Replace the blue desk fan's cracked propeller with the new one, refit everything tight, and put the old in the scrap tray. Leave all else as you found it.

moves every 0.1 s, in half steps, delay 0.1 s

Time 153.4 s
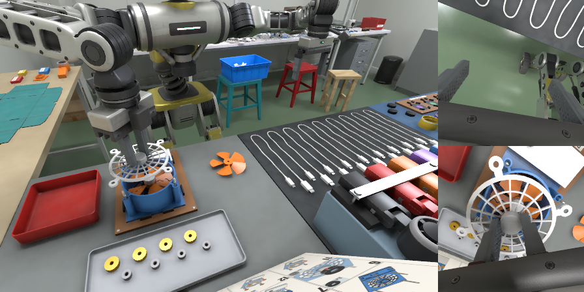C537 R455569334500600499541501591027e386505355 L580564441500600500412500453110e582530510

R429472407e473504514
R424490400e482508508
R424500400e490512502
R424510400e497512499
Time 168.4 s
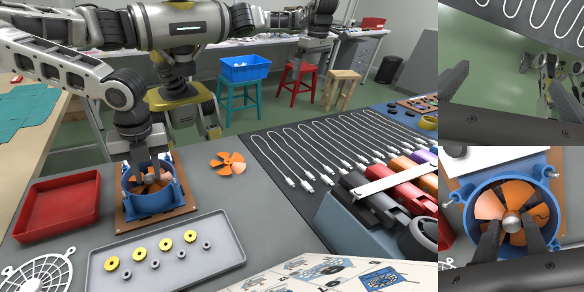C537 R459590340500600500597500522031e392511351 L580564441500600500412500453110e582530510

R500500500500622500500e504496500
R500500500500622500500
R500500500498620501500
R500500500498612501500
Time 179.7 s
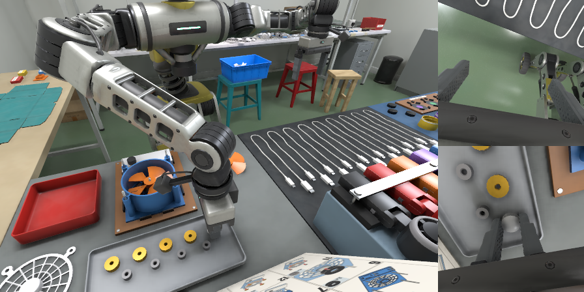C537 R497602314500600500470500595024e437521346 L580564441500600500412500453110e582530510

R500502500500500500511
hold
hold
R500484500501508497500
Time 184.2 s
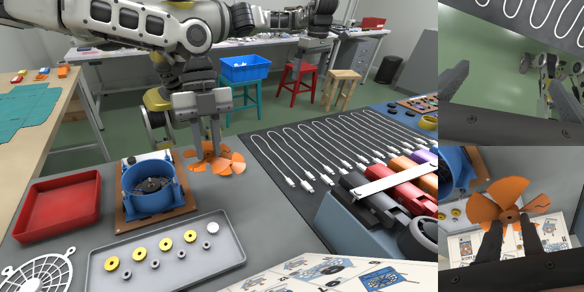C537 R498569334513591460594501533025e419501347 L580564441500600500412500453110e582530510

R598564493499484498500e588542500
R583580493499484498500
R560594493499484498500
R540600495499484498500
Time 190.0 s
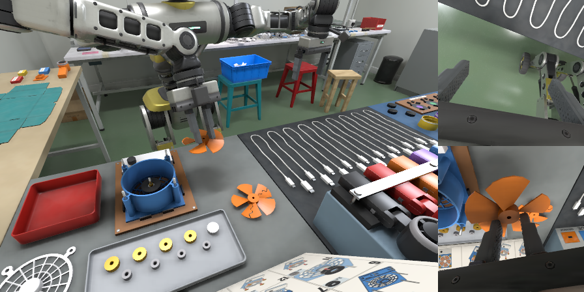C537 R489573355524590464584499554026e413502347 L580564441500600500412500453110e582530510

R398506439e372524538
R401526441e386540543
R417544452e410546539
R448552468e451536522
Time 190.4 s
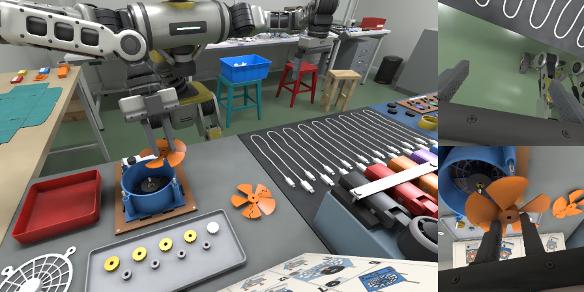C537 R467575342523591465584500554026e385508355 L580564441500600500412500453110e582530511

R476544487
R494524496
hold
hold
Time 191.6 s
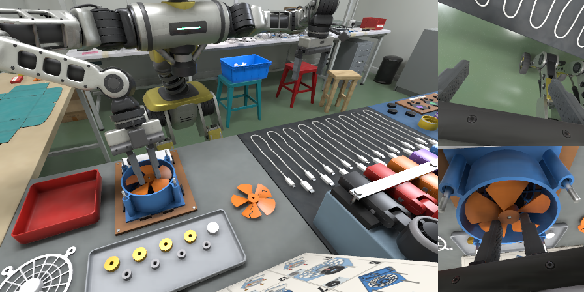C537 R460590337523591464584500554026e380516357 L580564441500600500412500453110e582530510

R500508500
hold
hold
R500500500500500500514
R500500500500500500510
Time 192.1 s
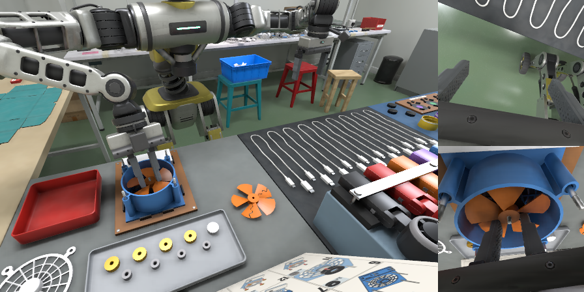C537 R460591337523591464584500554026e380518356 L580564441500600500412500453110e582530511

hold
hold
R500496500500498500500
R500472500500496500500
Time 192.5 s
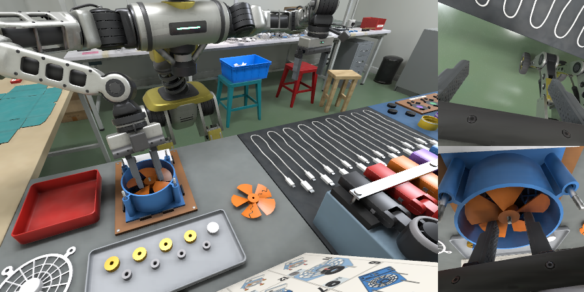C537 R460591337523591464584500554036e380518356 L580564441500600500412500453110e582530511

R504446498503490503500
R527442488509466509500
R555452471515444513500
R581472455516434517500
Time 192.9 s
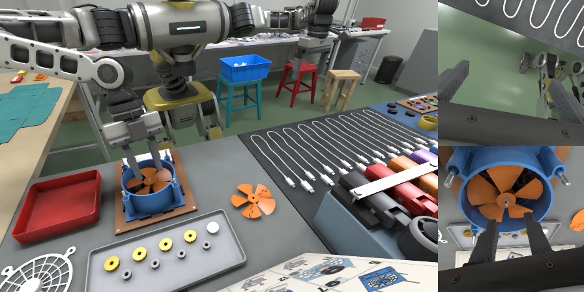C537 R462583336524592470578501563036e380515357 L579564441500600500412500453110e582530511

R595490444515432518500
R603510440511430519500
R600524440509430520500
R588548447505430522500
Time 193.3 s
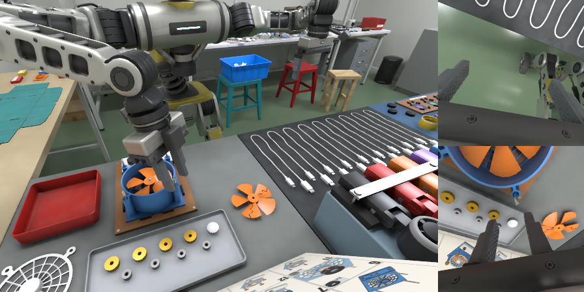C537 R482580325521597491538500592036e402511347 L580564441500600500412500453110e582530511

R570568455504432523500
R541574470499432522500
R515564484496436520500e575530506
R499538494495458513500e537512505
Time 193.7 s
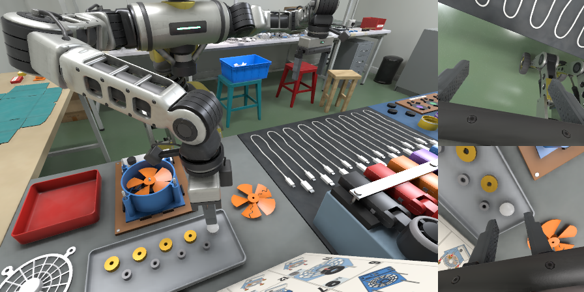C537 R497592315506600502489499599036e430520344 L580564441500600500412500453110e582530511

Re512502501
hold
R498502501
R498504501
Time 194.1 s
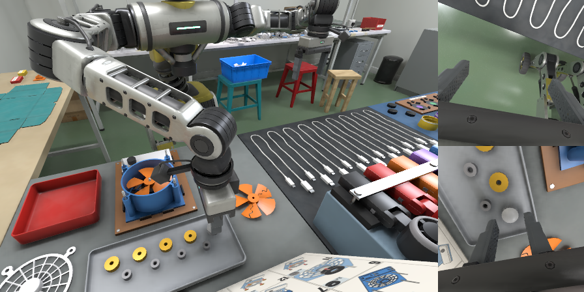C537 R497596315500600500471500596036e435521345 L580564441500600500412500453110e582530511

R497512499
R497520499
R499528498
R502528499
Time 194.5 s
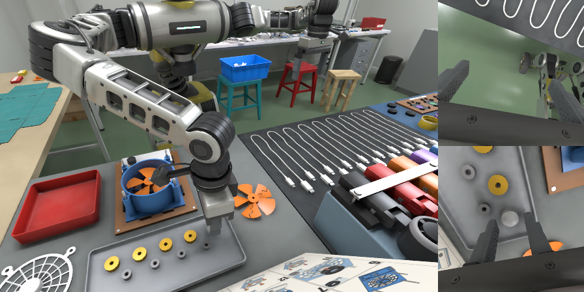C537 R496599315500600500471500596036e435522345 L580564441500600500412500453110e582530511

R500520500
hold
hold
hold
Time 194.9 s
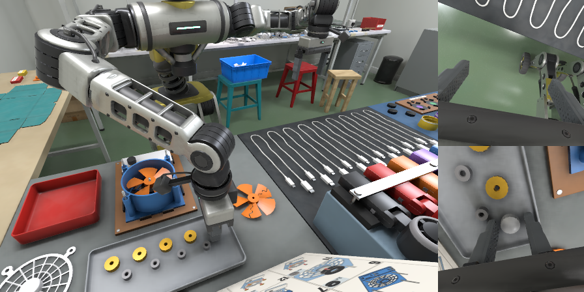C537 R496603315500600500471500596036e436525345 L580564441500600500412500453110e582530511

R500500500500500500464
hold
hold
hold
R500494500500498500500
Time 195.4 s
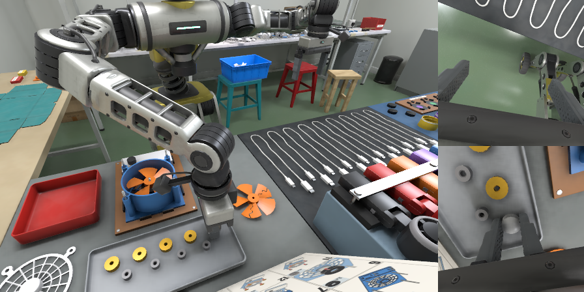C537 R496603315500600500471500596024e435525345 L580564441500600500412500453110e582530511

R500470500500484500500
R496442502500466500500
R480416514500434500500
R460406527500404500500
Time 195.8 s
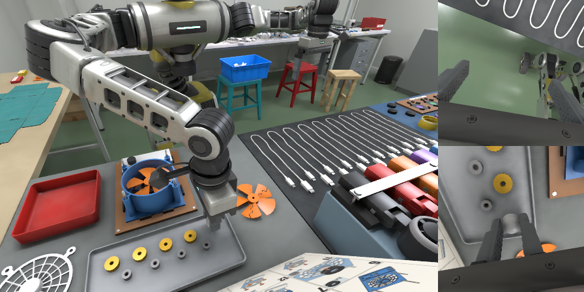C537 R496594315500600500454500589024e434521345 L580564441500600500412500453110e582530511

R434422543502390499500
R412448557503386501500
R400472565503386501500
R397488568501388502500e385494521
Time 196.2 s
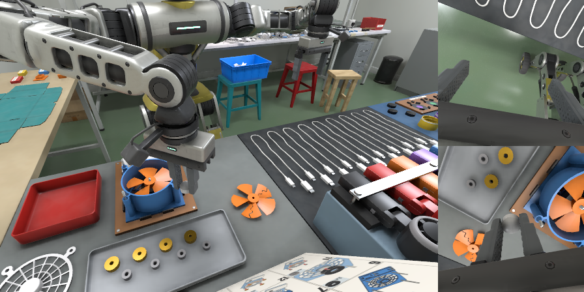C537 R481580325501600499404501528024e415513345 L580564441500600500412500453110e582530511

R401506567501388502500e398502526
R409522561501386502500e406514529
R439538541503386501500e441520520
R470546520503394501500e479520507
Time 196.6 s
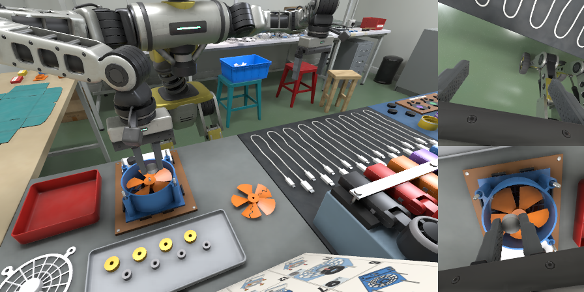C537 R461581338501600499415500448024e393513350 L580564441500600500412500453110e582530511

R490532507501434502500
R496512502500476500500
R498502501500496500500
hold
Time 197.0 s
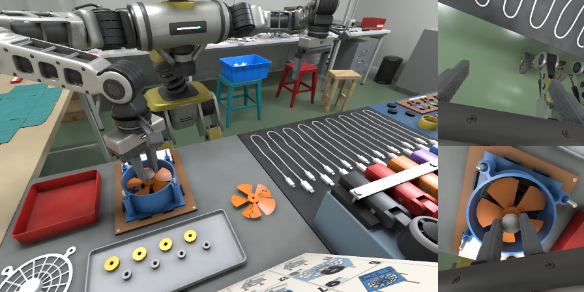C537 R459587340500600500442500418024e389516351 L580564441500600500412500453110e582530511

hold
R500502500
R500506500
R500514500
R500518500500502500500
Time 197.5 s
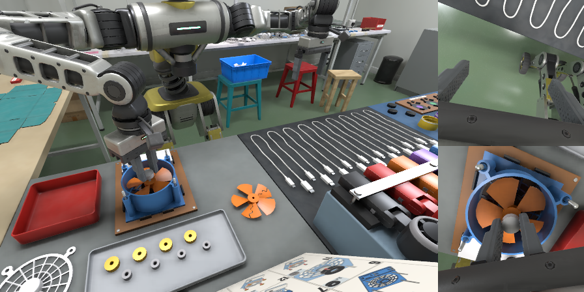C537 R459588340500600500442500418024e389516351 L580564441500600500412500453110e582530511

R500514500500512500500
R499512498500528500500
R499514498501566502500
R498512501501602502500
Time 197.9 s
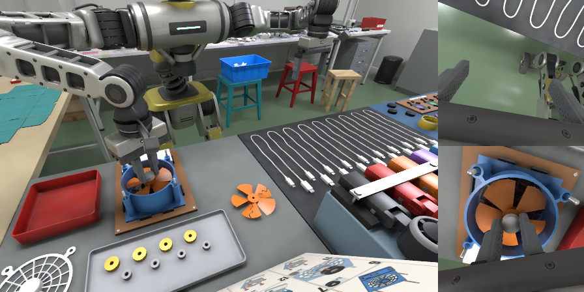C537 R459589339500600499430500428024e390517351 L580564441500600500412500453110e582530511

R499506503500618500500e500498500
R499502503500622500500
R499502503500622500500
R499502503500622500500
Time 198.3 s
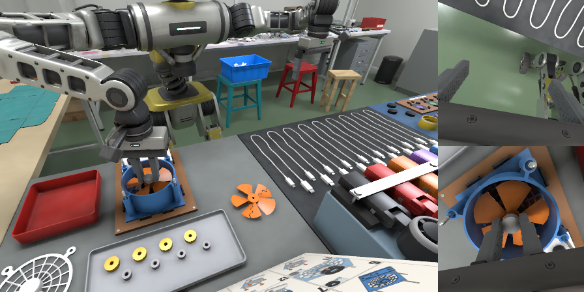C537 R459590339500600499400500506024e390517351 L580564441500600500412500453110e582530510

R499502503500622500500e500498500
R499502503500622500500
R499502503500622500500
R499502503500622500500e498496501
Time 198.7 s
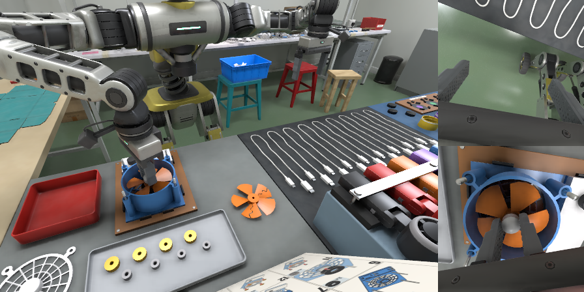C537 R459590339500600500442500582024e390517351 L580564441500600500412500453110e582530510

R499502503500620500500
R499502503500620500500
R499502503498622501500
R499502503498622501500e500498500
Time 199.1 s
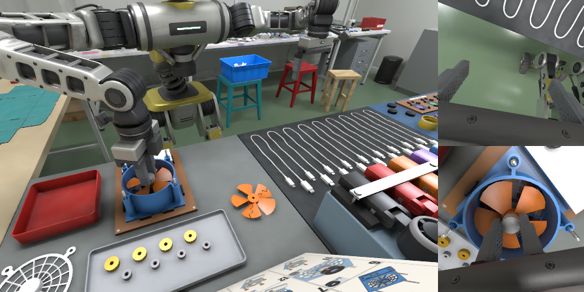C537 R459590339500600500527500596024e390517351 L580564441500600500412500453110e582530510

R499502503500622500500
R498502501501622502500
R498502501501620502500
R498502501499620503500e502496499
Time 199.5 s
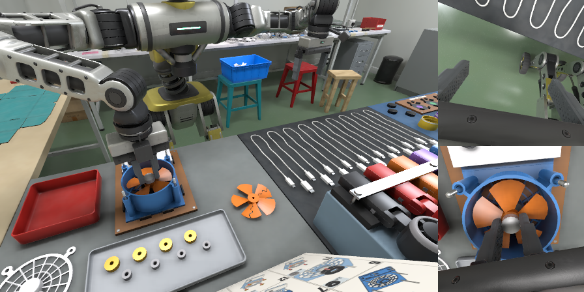C537 R459590339500600500592500539024e390517351 L580564441500600500412500453110e582530510

R498502501499622503500
R498502501501622502500
R498502501501622502500e502496499
R498502501501614502500
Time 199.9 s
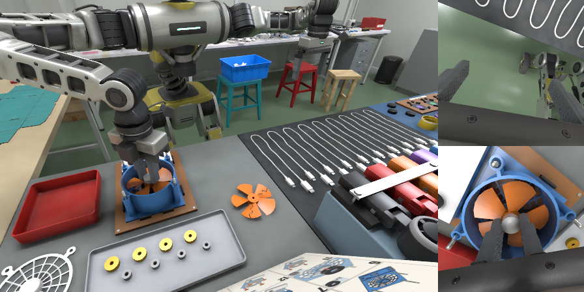C537 R459590339501600500588499452024e390517351 L580564441500600500412500453110e582530510

R498502501501572502500
R496502502501528502500
hold
hold
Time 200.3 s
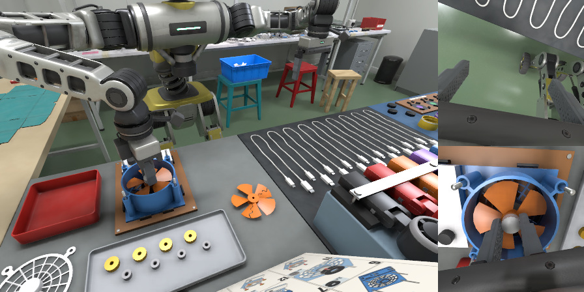C537 R459590339501600500559499419024e390517351 L580564441500600500412500453110e582530510

R496500502501486502515
R496498502501468502507
R498498501501432502500
R502498499500398500500
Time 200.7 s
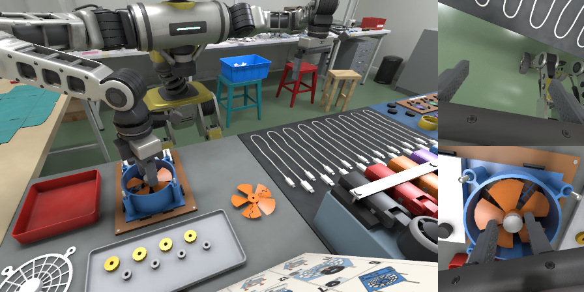C537 R458590340500600500578500437031e390517351 L580564441500600500412500453110e582530510

R502498499500382500500e500494500
R500500500502380499500
R502500499502378499500
R499500498500378500500
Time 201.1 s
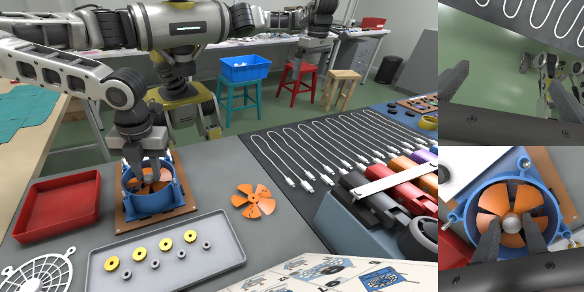C537 R459590340500600500600500508031e390517351 L580564441500600500412500453110e582530510

R499500498500378500500e500498500
R500500500500380500500
R500500500500380500500
R500500500502378499500e500500500
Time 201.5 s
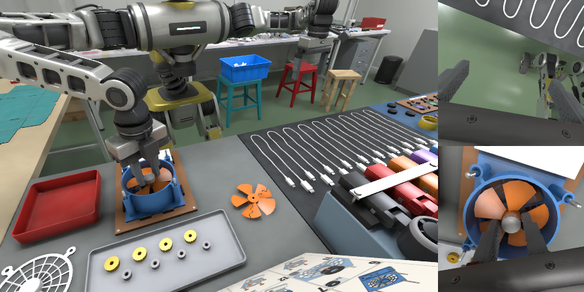C537 R459590339500600500556501583031e390517351 L580564441500600500412500453110e582530510

R500500500502378499500
R500500500500378500500
R500500500500378500500e500498500
R500500500502380499500
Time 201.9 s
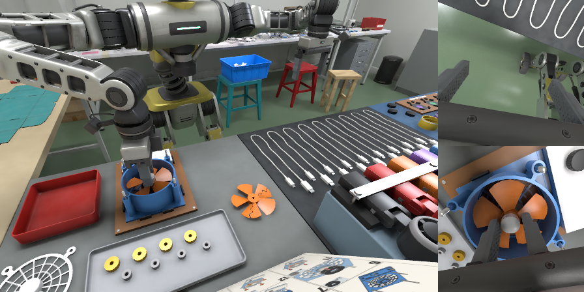C537 R459590340500600500470500595031e390518351 L580564441500600500412500453110e582530511

R500500500502380499500
R500500500500378500500e498496501
R500500500500378500500
R501500502500378500500
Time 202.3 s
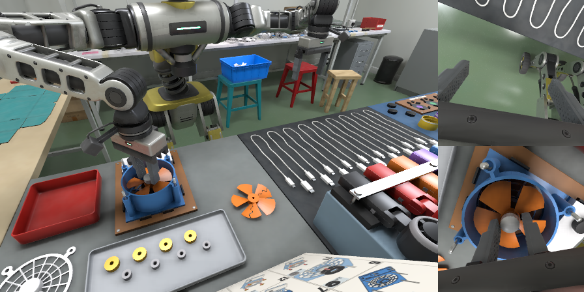C537 R459590339500600500407500536031e390517351 L580565441500600500412500453110e582530511

R500500500502378499500
R500500500502378499500e500500500
R500500500500380500500
R500500500500388500500
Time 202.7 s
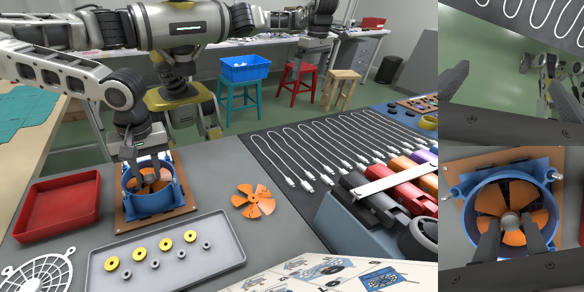C537 R459590340500600500413500450031e390518351 L580564441500600500412500453110e582530510

R500500500500428500500
hold
R500500500500496500500
hold
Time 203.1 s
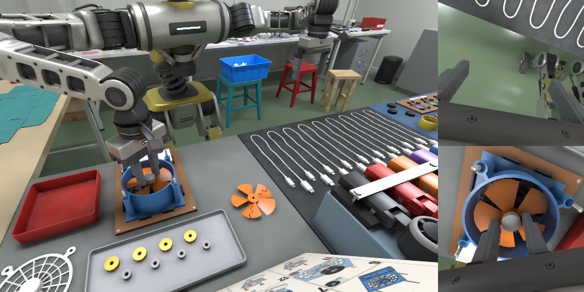C537 R459590340500600500442500418031e390518351 L580564441500600500412500453110e582530510

hold
R500500500500512500469
R500500500500530500500
R500500500500566500500e500494500
R500500500498600501500
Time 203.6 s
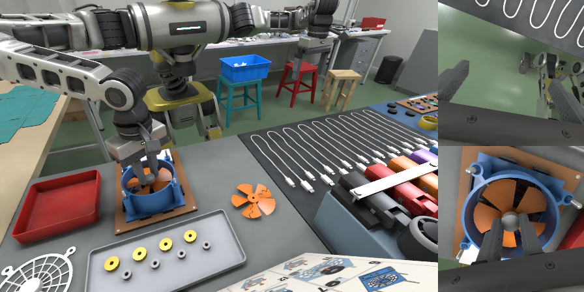C537 R459590340500600500434500425023e389518351 L580564441500600500412500453110e582530510

R500500500498618501500
R500500500500622500500e504498500
R500500500501622502500
R497500499499622503500
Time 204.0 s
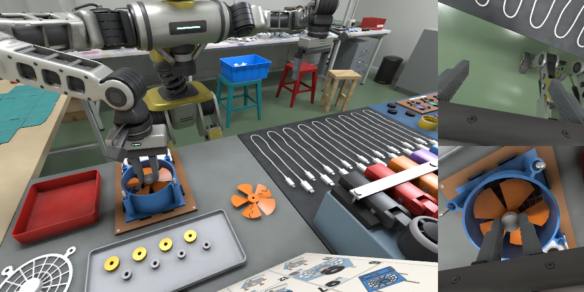C537 R459590340501600500400501495023e390517351 L580565441500600500412500453110e582530511

R497500499498620501500
R497500499501620502500e502496499
R497500499501622502500
R496500500499622503500
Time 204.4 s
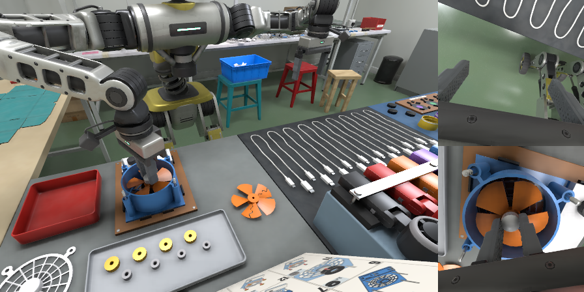C537 R459590339501600500433500574023e390517351 L580564441500600500412500453110e582530510

R496500500499622503500
R496500502501622502500e500496500
R496500502501622502500
R496500502501622502500
